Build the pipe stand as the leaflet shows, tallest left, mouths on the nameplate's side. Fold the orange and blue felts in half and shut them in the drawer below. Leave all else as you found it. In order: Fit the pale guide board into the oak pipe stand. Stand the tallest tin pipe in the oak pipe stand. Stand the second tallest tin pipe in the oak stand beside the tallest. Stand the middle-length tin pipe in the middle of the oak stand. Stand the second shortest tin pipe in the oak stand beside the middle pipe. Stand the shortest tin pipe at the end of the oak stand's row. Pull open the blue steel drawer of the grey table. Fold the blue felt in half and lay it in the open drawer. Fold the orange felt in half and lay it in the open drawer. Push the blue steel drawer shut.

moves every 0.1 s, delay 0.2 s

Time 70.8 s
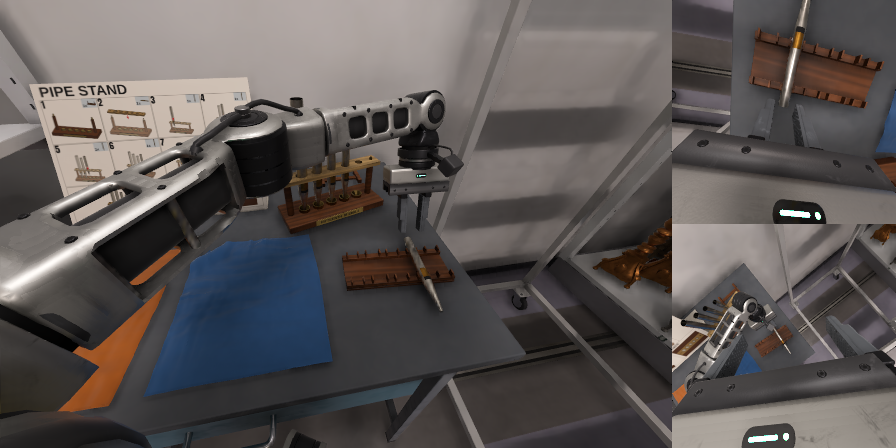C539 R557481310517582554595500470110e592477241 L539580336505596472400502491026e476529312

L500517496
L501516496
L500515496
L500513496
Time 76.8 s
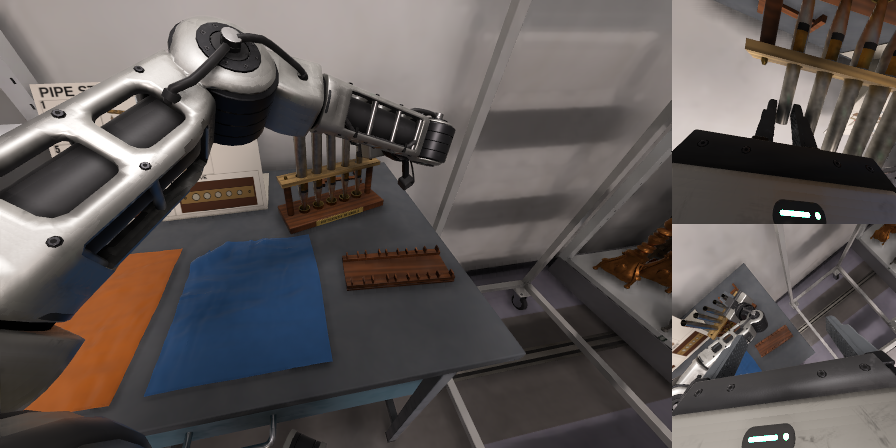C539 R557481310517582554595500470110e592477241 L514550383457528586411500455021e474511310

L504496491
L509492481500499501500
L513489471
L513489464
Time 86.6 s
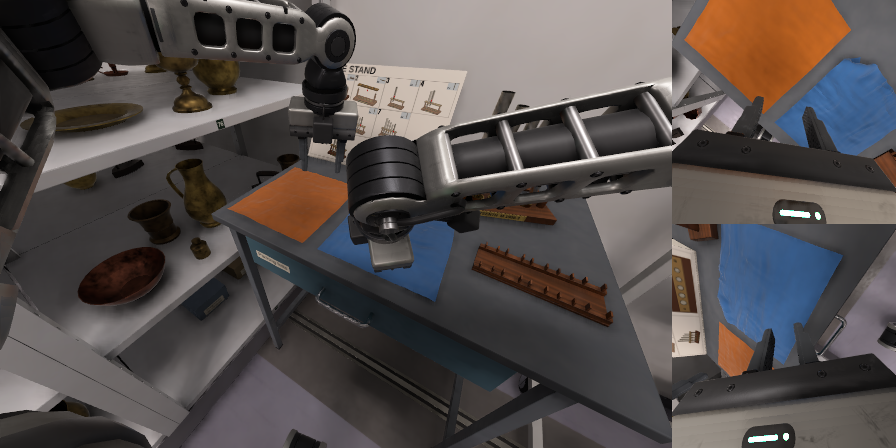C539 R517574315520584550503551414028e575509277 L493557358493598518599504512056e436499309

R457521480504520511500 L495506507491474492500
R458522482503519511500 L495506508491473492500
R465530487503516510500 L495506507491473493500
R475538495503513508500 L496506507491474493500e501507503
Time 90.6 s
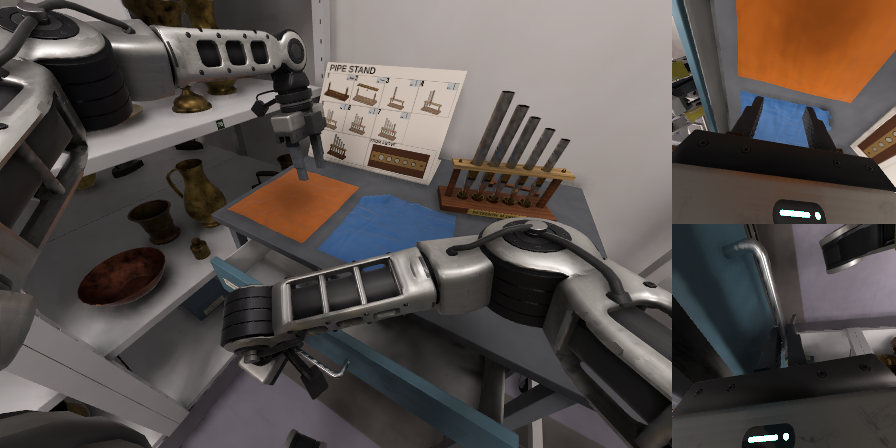C539 R479616288505598520450520416010e547548282 L488563365517598490551500586056e435509313

R471502454484501511500
R476502461487501509500
R481502470490501507510
R487501480493501505509
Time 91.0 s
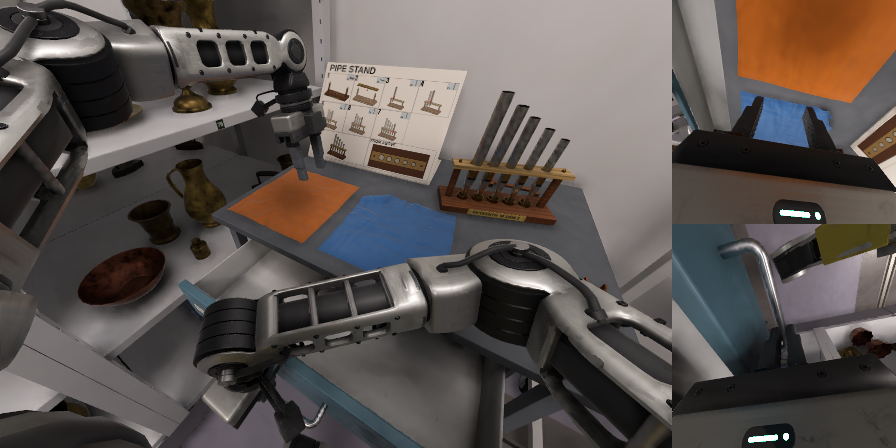C539 R469615272493600501448497414010e544554280 L488563365517598490551500586056e435509313

hold
R494501490497500503500
R494501491
hold
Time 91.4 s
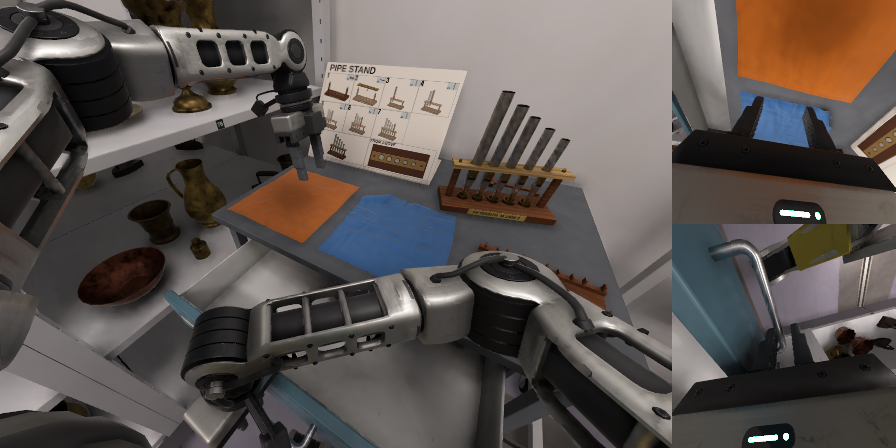C539 R467616268489599495448490415020e544555280 L488563365517598490551500586056e435509313

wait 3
R497491495499500501500 L502501499
R499481499500500501500 L504503499
R500470501501500501500 L506504499
R502462503501500500537 L507505499
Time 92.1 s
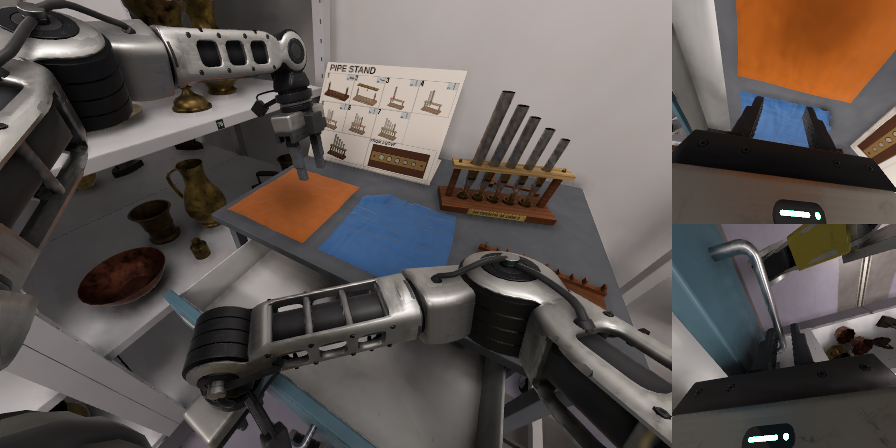C539 R467613269489599496448491415019e545553280 L489563365517598490551500586056e436509313

R506459508 L507506499
R510458512 L508507499
R524468529502500499500 L511507499
R534485536502499500500 L512508500
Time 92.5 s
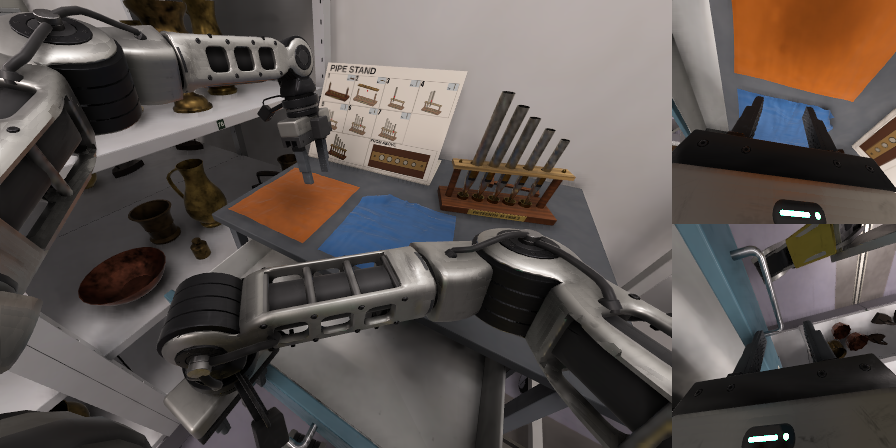C539 R468598269488599495448490415056e547546283 L492565365517598490551500586056e438510314

R537495540502500500500 L511508500
R537497539502500500500 L512509499
R538497539502500500500 L512509498
R538496539e534501494 L512509499
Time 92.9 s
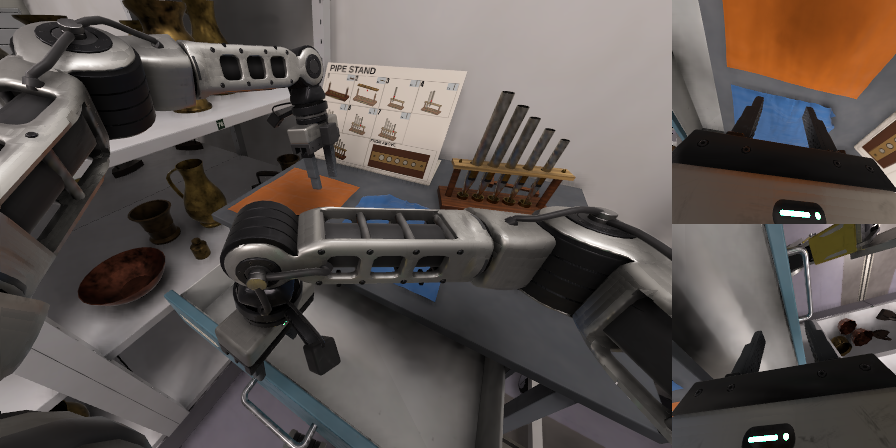C539 R482591285488599499448493415056e563542283 L496569364517598490551500586056e441512315

R539496538501500501500e531500493 L512509499499500500500
R539496537502500501500e530499492 L512509499
R540495537e527496492 L512509499
R541495535502500500500 L512509499
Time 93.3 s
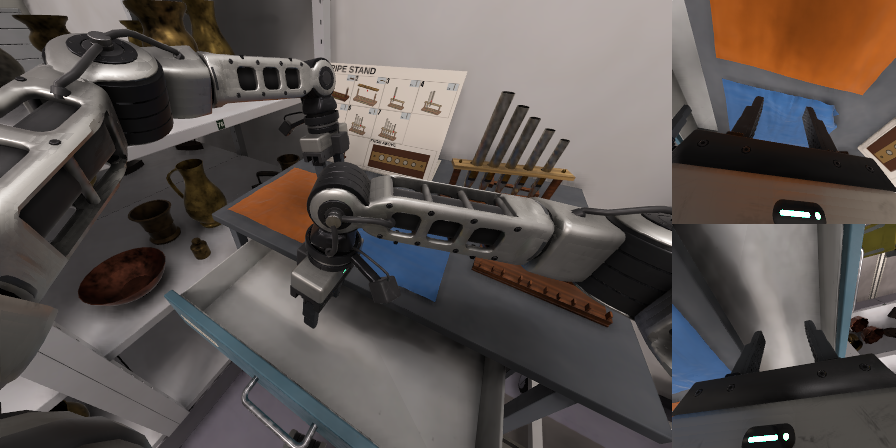C539 R502589304487599501448494415056e577542280 L502574364517598489551501586056e445514316

R542495534502500501500 L511509499
R543495532502500501500 L511508499
R545494530502500500500 L510507499
R546494527502500500500 L509507499
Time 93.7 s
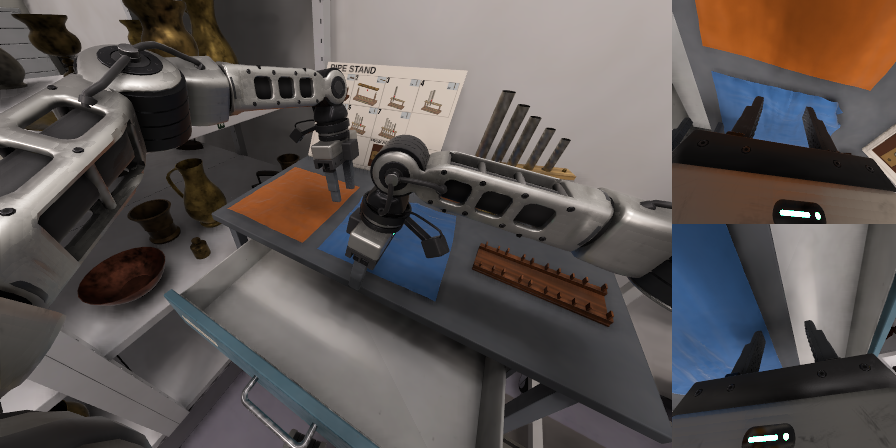C539 R518587317486599503449495414056e587540276 L507577363517598489551500586056e449516316

R547494524503500501500 L507506499e507500500
R547494522503500501500 L506505499
R547493520502500501500 L506503500
R545493517502500501500 L505504500
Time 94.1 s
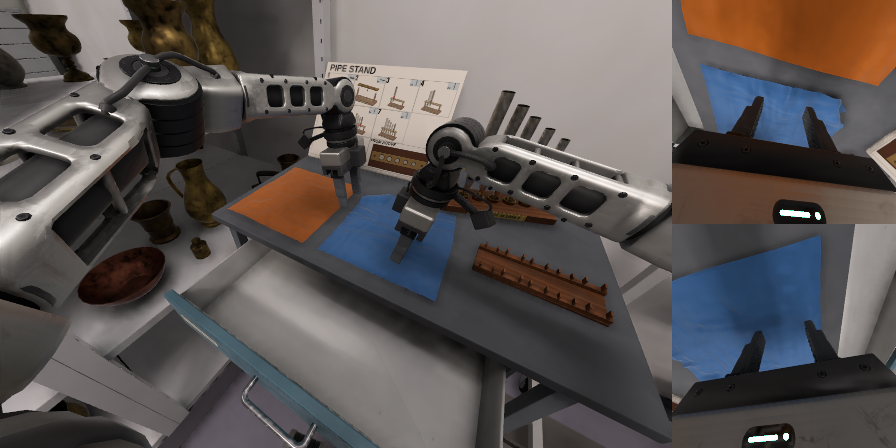C539 R538584329484599507449498414056e596538271 L510580363517598489551501586056e453517316

R537495512 L504503499
R526496508502500500500 L503503499
R513497505 L502502500
R504499502
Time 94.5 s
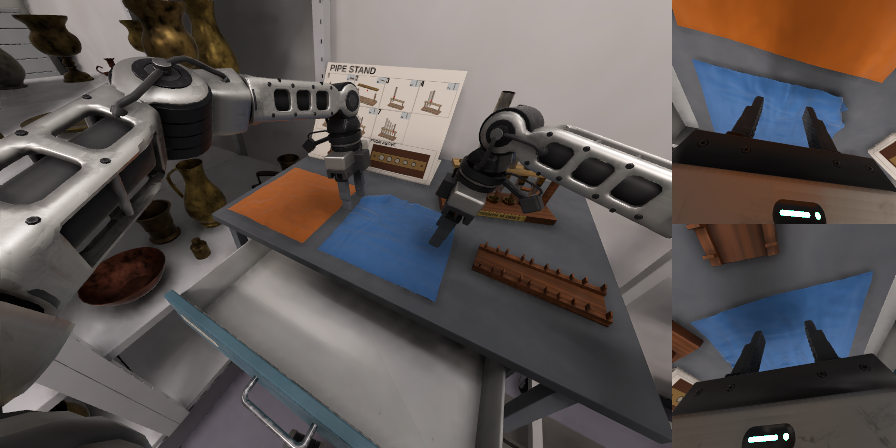C539 R557582336483598509449499414056e601537268 L513581363517598489551500586056e454518316

hold
hold
hold
hold
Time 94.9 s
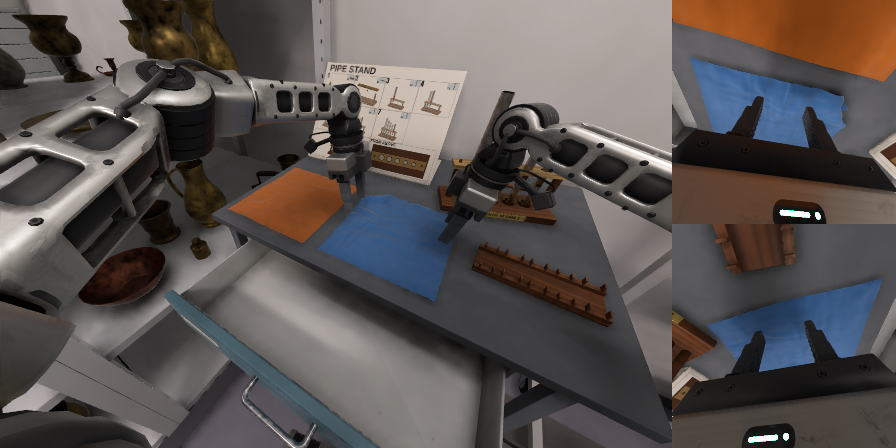C539 R558581336483598510449500414056e601537268 L513581363517598489551500586056e455519316

hold
R499509499 L500508500
R499517498500501500500 L501517499500501500500
R499521497500502500500 L502521500500502500500
R499520497 L502519500501502500500
R500516498500501500500 L501515500
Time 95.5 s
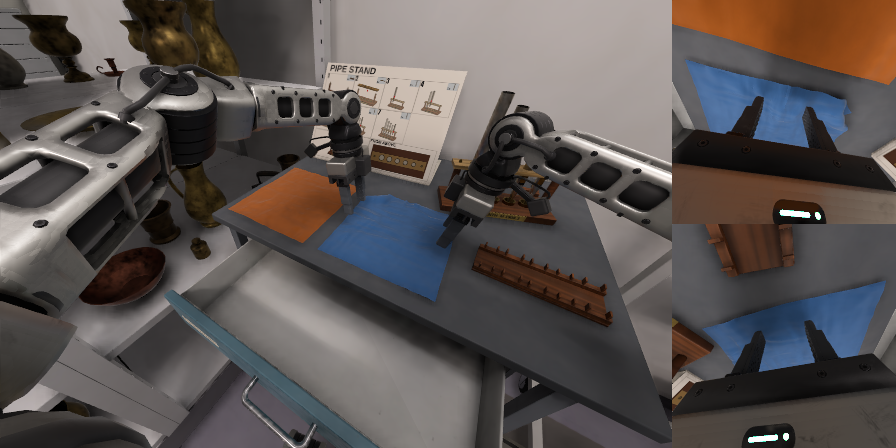C539 R558586336483598510448500415056e601540267 L513586362517598489552501585056e455522317

R500512500 L500512500
R500509500 L500509500
R500508500500500500489 L500508500500500500489
hold
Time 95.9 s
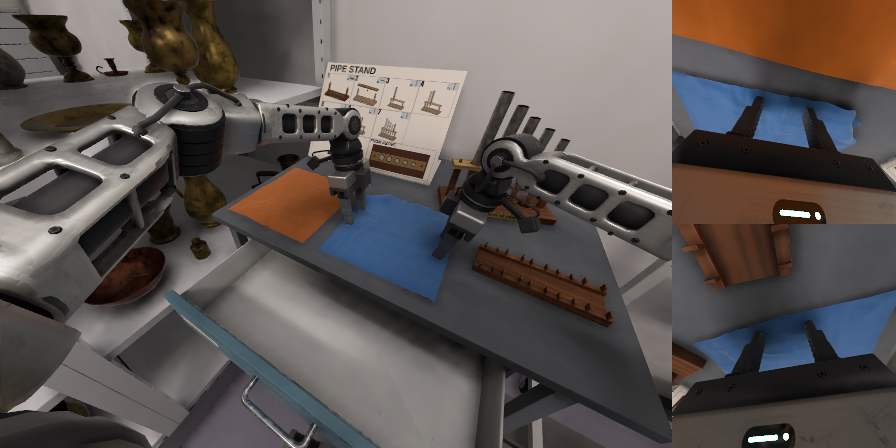C539 R557593335484598511447500415056e602542266 L514592363517598490553500585056e455525317

R501506501500500500490 L500507501500500500490
R501505501500500500490 L500506501500500500490
R501505501499500500490 L500506501500500500490
R501505501499500500490 L500506501500500500490
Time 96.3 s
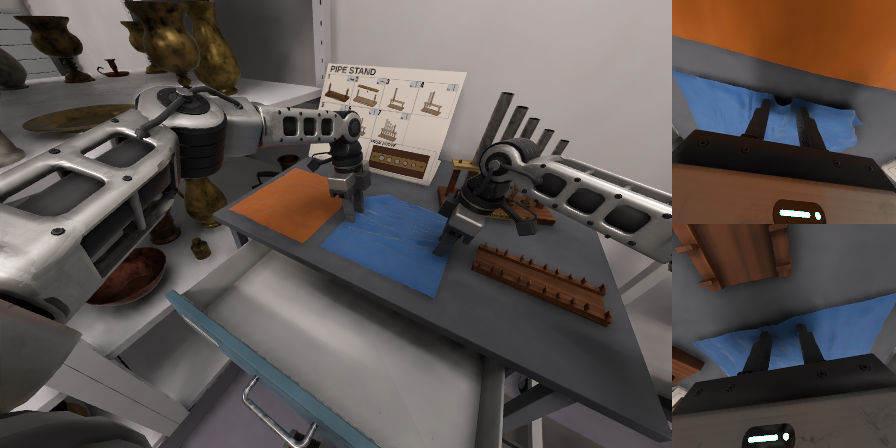C539 R557593335483598511447500415036e602543267 L514592363517598490553500585036e456525318

R500506501500500500490 L500507501500500500490
R500505500500500500490 L500506501500500500490
R500505500499500500490 L500506500499500500491
R500505500499500500490 L500506500499500500492
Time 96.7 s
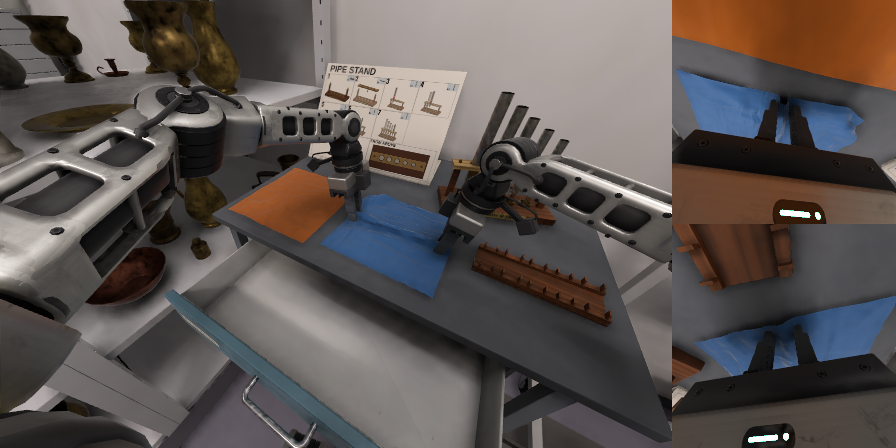C539 R557593335483598511447500415026e602543267 L514592363517598490553499585017e455525318

R500506500 L500507501500500500495
hold
R501506500499500500492
R500506500499500500492
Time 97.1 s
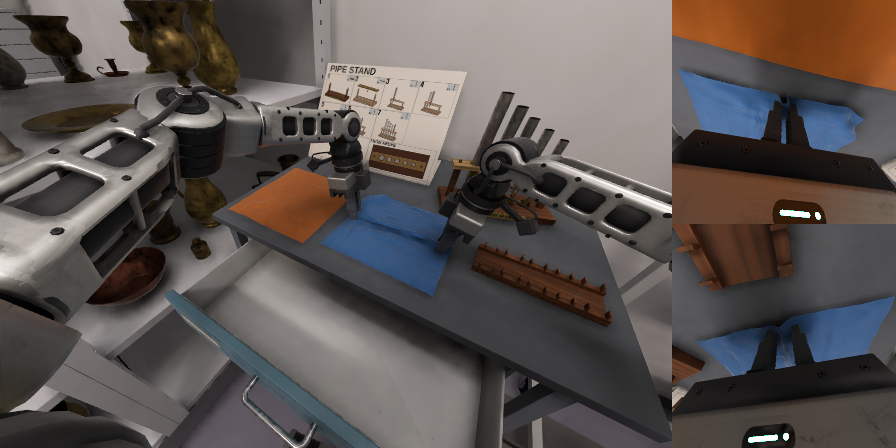C539 R557593335483598511447500415017e602543267 L514592363517598490553500585002e455525318

R501506500499500500495
hold
R501506501
hold
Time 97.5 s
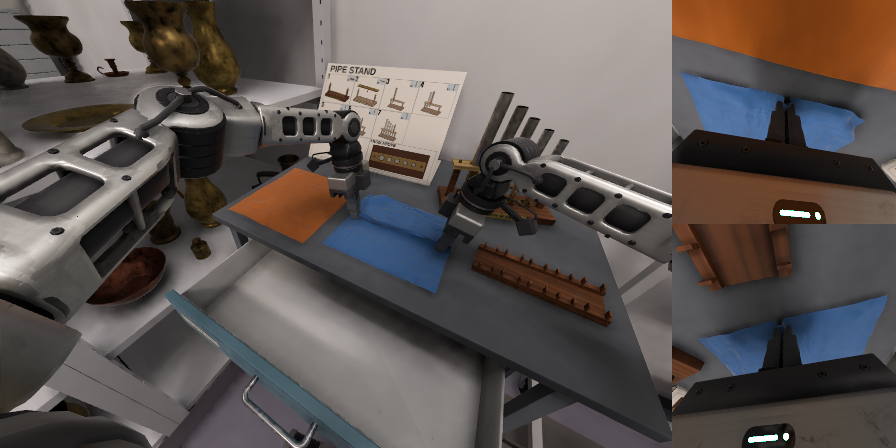C539 R557593335483598511447500415002e602543267 L514592363517598490553500585002e455525318

hold
R501499501 L500500501
R501491500 L500492500
R499479497501500499500 L499479496501500500500e493482498
R498469492502500499500 L498469492502500499500e488475497
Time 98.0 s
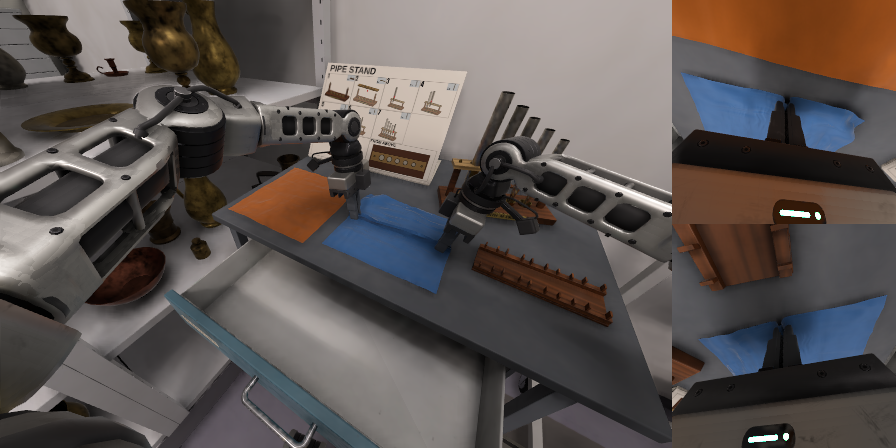C539 R557591335483598510447499415002e601542266 L513591362517598490553500585002e455524317

R497463490502500499500 L497463489502500499500
R497460489502500499500 L497460488502500498500
R497458488503500498500 L497458487502499498500
R497459488503499498500 L497459486502499499500
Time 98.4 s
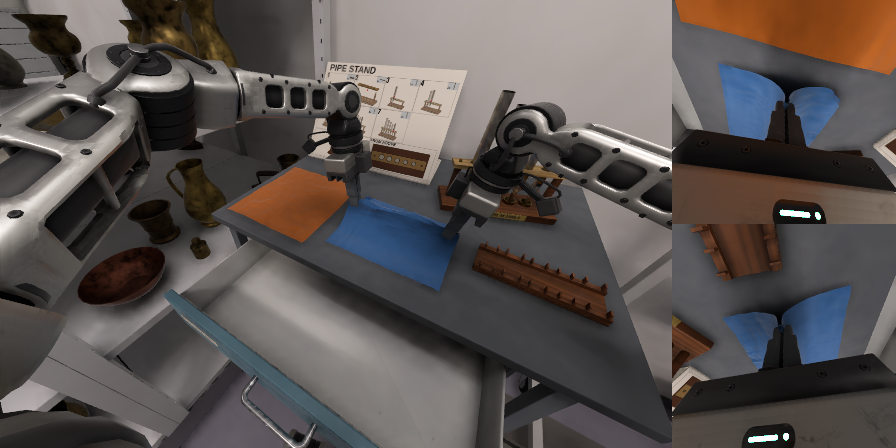C539 R556573330485598514447504415002e604535265 L512573357519598494553495585002e448513315

R497460488502499498500 L498460487502500499500e487477491
R497462489502500499500 L497462488502500498500e488477490
R497469491502500499500 L497469490502500498500
R498478493 L498478493
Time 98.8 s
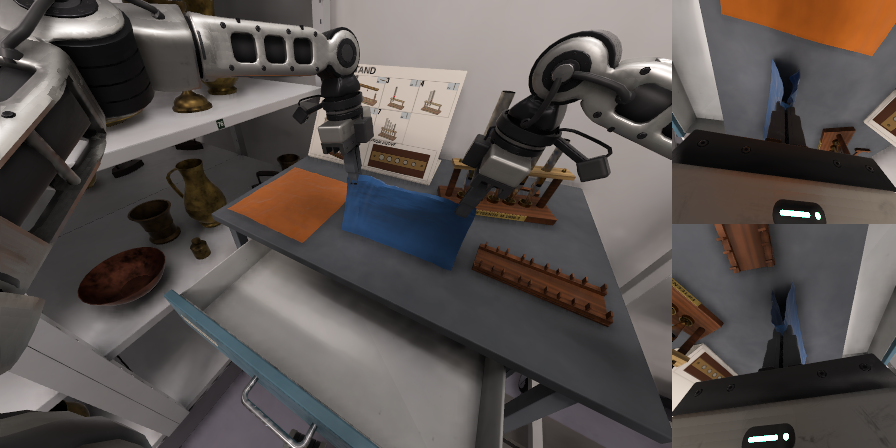C539 R555558326487598518448508415002e606527263 L511558352521598497552491585002e442503311

R499489497 L500489497
hold
R500500501
hold
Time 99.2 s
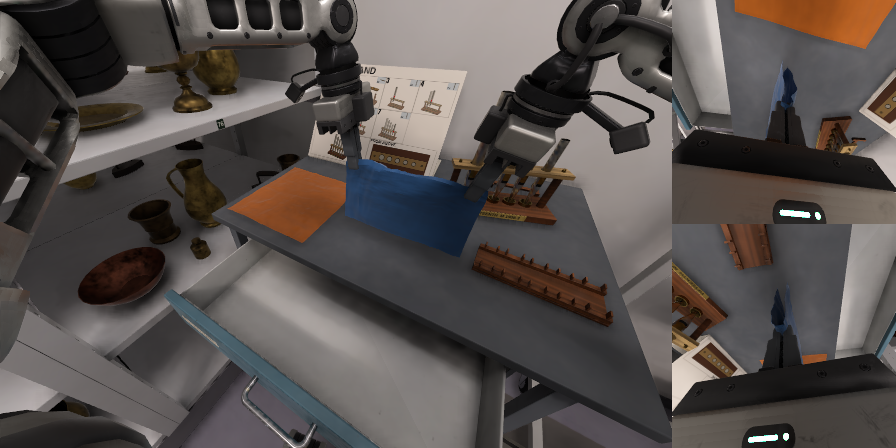C539 R554552324488598518448509415002e605524263 L511552350522598498552490585002e440500310

R500500500 L500500500
hold
hold
hold
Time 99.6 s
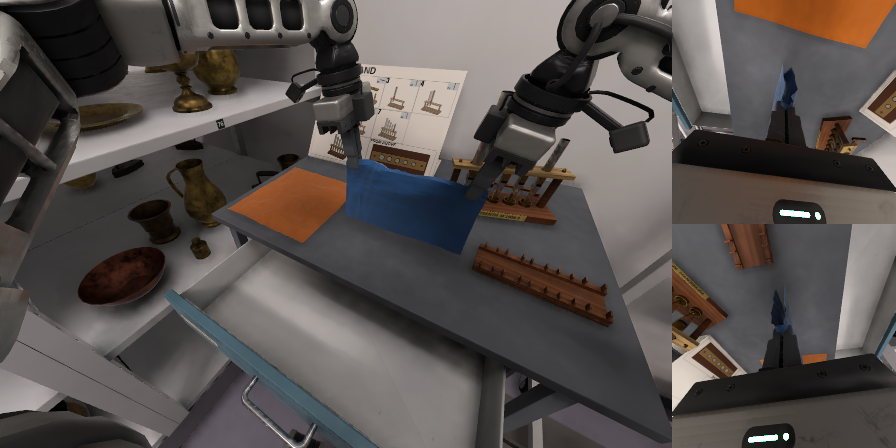C539 R554552324488598518448509415002e605523263 L511552350522598498552490585002e440500310

hold
hold
hold
hold
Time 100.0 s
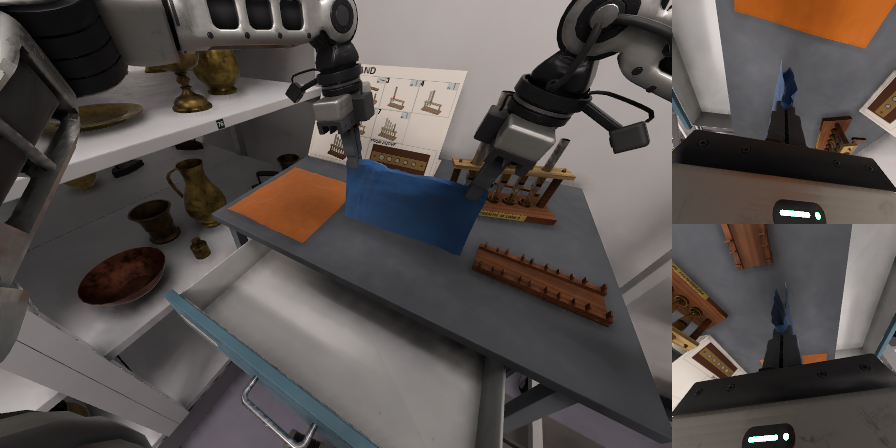C539 R554552324488598518448509415002e605523263 L511552350522598498552490585002e440500310

R500500498 L500500498
R499500488501500499500 L499500488501500499500
R498500476501500498500 L498499476501500498500
R497499465500500497500 L497498465500500498500
R497499458499500496500 L497499459500500498500e477490489
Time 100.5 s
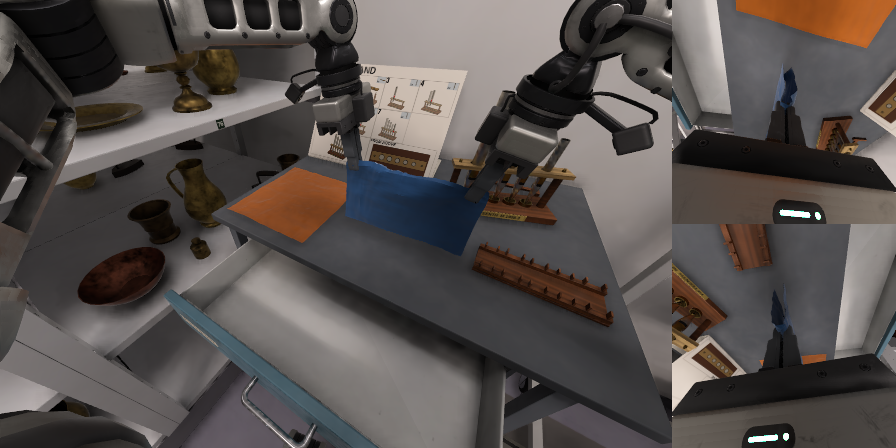C539 R554552320489598519448511415002e608524261 L510552347523597498552489585002e436499308

R497499456499500496500 L497499456500500497500e477490488
R497499455499501497500 L497499455500500497500e478492488
R497501455499501497500 L497500456499500497500e481494489
R497505457499500496500e509490485 L497504457499501497500
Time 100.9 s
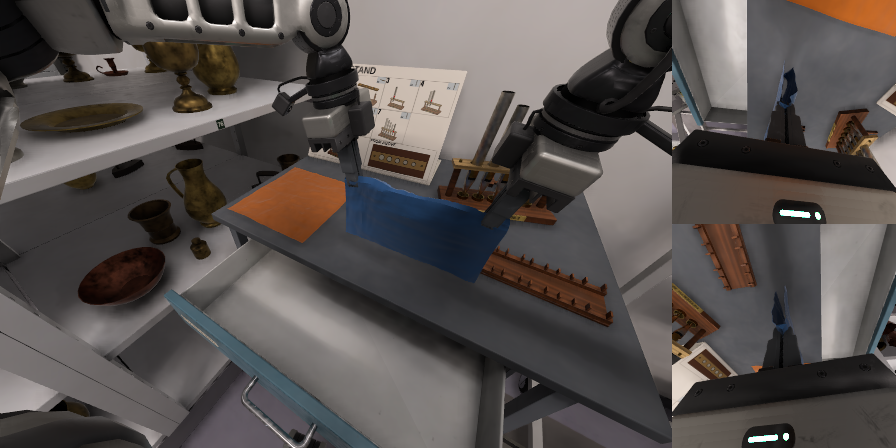C539 R553552303494598519449513415002e613523254 L509551329527596499551486585002e426495304

R497515465499500496500e508490486 L498515465499501497500
R499527474498501496500e505500492 L499527475499500497500
R501536487498501497500e503512498 L500536487499500497500
R501539496498500497500e501517503 L501539496499501498500
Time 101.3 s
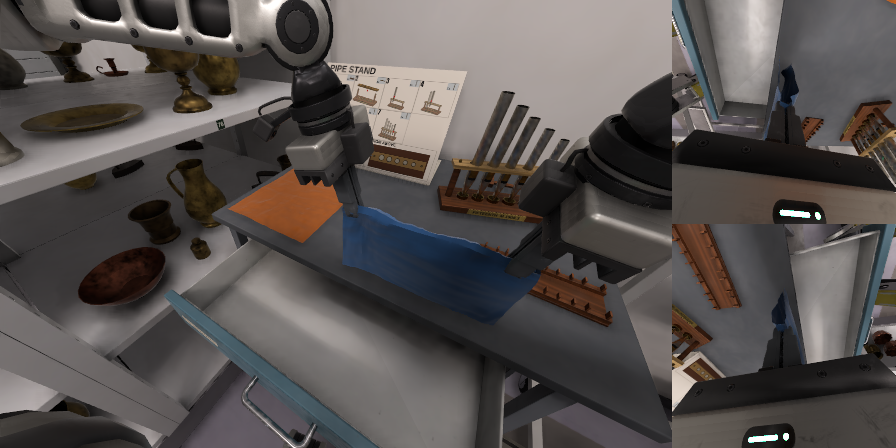C539 R552556286500598518449516416002e617520249 L508556312531595498551485585002e420495301

R501540500498500498500e499518504 L502540500499501498500
R502541501499500498500 L502540501499500498500
R502541501499501497500 L502540501499500498500
R501540500498501497500 L501540500499500498500
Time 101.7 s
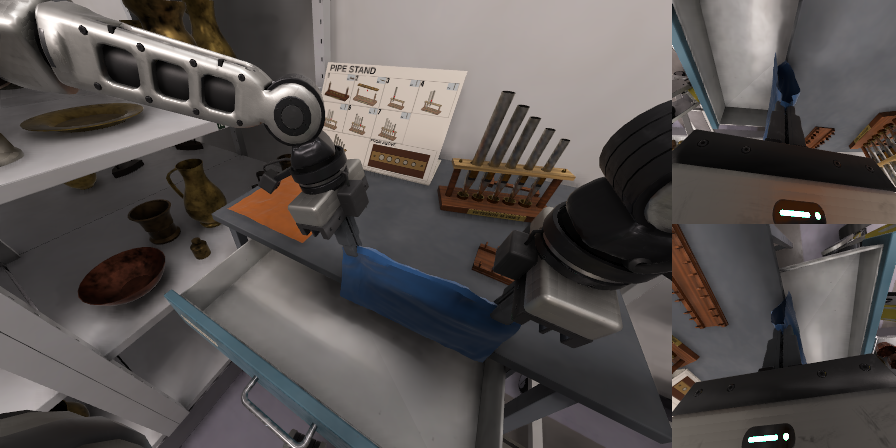C539 R552574284504599515449515415002e617528250 L509573310534594496551484584002e421501306

R499538498498500499500 L498539497498500499500
R497536493497500500500 L496536493497500501500
R491531484494500503500 L491530484494500503500
R486526476491500506500 L485526477490500506500e503510504
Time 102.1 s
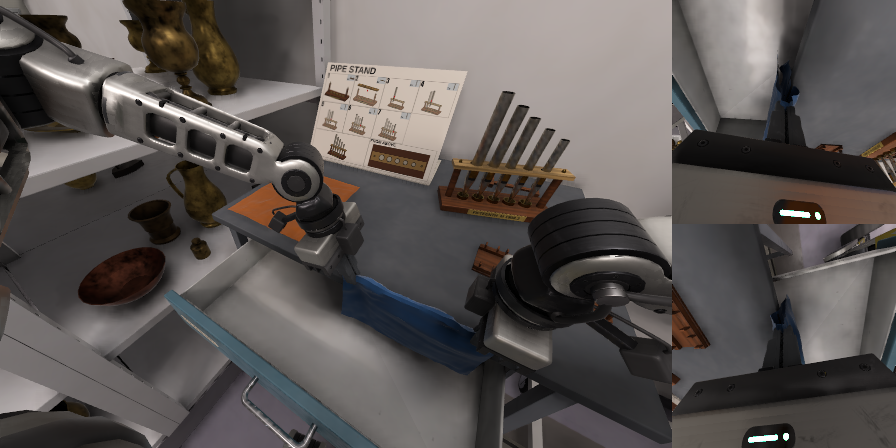C539 R552591283507599512449514415002e616537251 L508590309536593494551486585002e424509310

R484530473488500508500 L483531473487500508500e506514506
R485527475488500508500 L485526475488500507500
R484526475488500507500 L485526475488500507500e500523506
R485526475488500507500 L485526475488500507500e500527505
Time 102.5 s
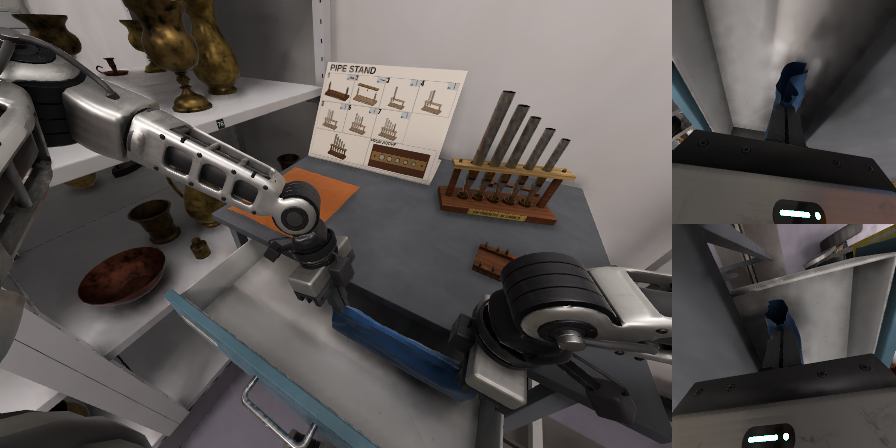C539 R546603273499600498448498415002e615545250 L503602300528594480551503586002e425515312

R485525476488500507500 L485525475489500507500
R486523476489500507500 L486522476490500506500
R487517479492500505500 L487517480492500505500e499520501
R490510484495500504500 L490511484494500504500e495517500
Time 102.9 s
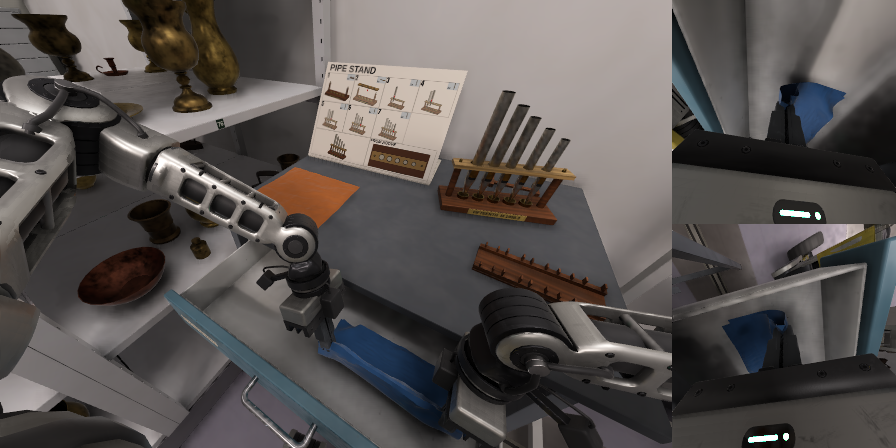C539 R540614262488597480449477417002e614554249 L496613289518592464550523584002e426525314

R495504491497500502500 L494505491e497512499
R499501497
hold
R500500500
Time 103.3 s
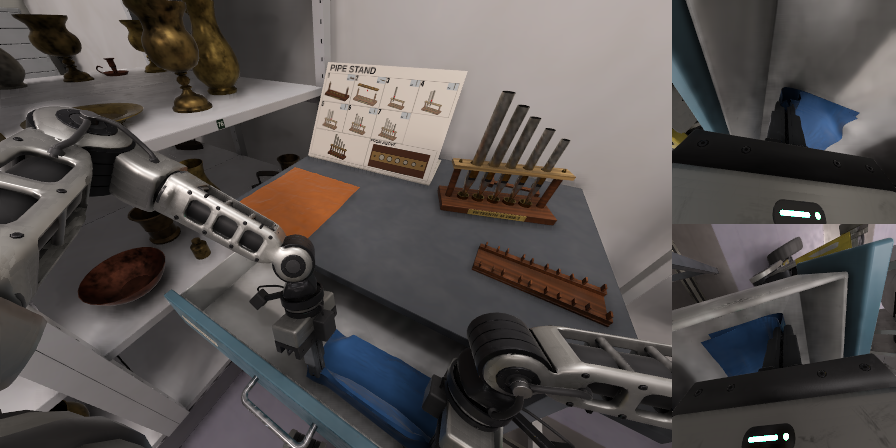C539 R536618257484595474451469419002e613557249 L493618283514590458549531582002e424530314

R500500500500500500512 L500499500500500500512
R499499499 L500498499499501500500
R499497498 L499497498
R499497499 L499498498
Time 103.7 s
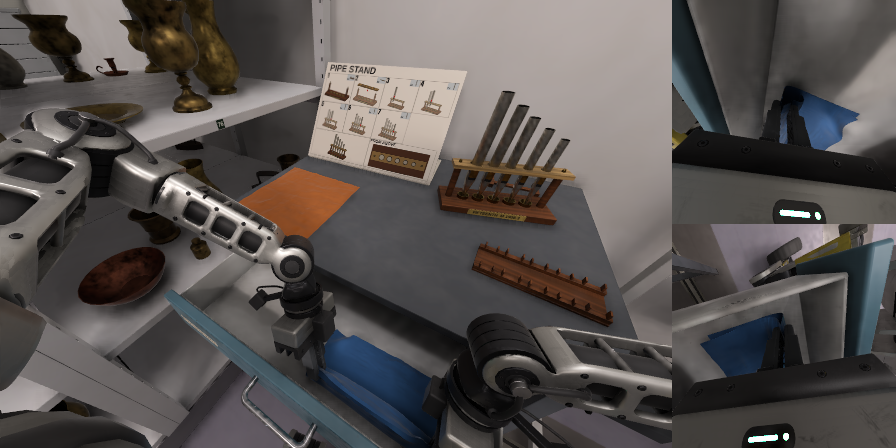C539 R536618256484595474451469419014e613557249 L493617283514589457549531581014e424530314

R499497500 L500497499
R501491502 L502490502
R504482506500500500516 L503482506500500500516
R506474509501500499500 L505474509502500499500
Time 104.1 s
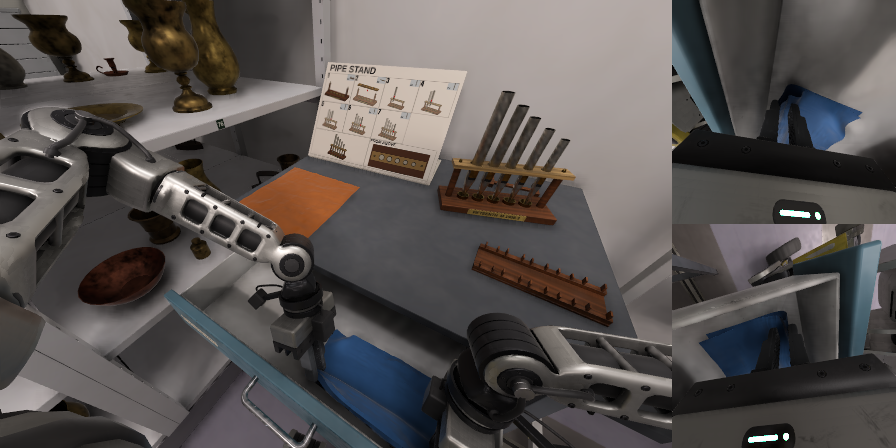C539 R536616256484595474451469419014e613556249 L493615283514589457550532581014e423529313

R506469511503500498526 L507468511504500498540
R507464512506500496500 L508462513506500496500
R508459514509500494500 L508459514508500494500e489475491
R508456515512500493500 L508456516512500493500
